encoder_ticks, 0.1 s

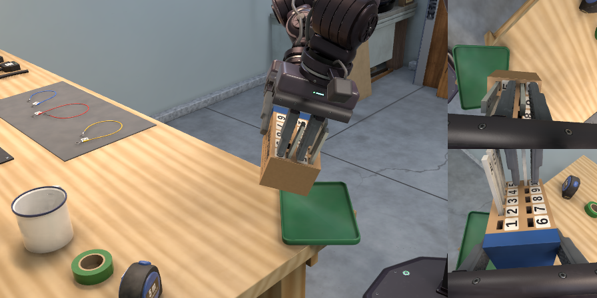R joints 0 84 -29 130 -13 -26 56, 485 -234 143, 73 29 -62, 57 -76 31, 79. L joints 108 -16 -128 59 -38 30 -143, 569 -177 166, 13 -29 -95, 57 -76 31, 19. Torso joints 748. Camera 1150 195 526, -67 -58 -46, -63 77 -6
2050,3001,1713,3525,1896,1752,2690,79,3280,1868,589,2720,1615,2393,422,19,748

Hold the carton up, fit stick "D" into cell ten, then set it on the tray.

2048,3002,1712,3526,1900,1753,2690,69,3280,1869,589,2720,1615,2394,422,18,749
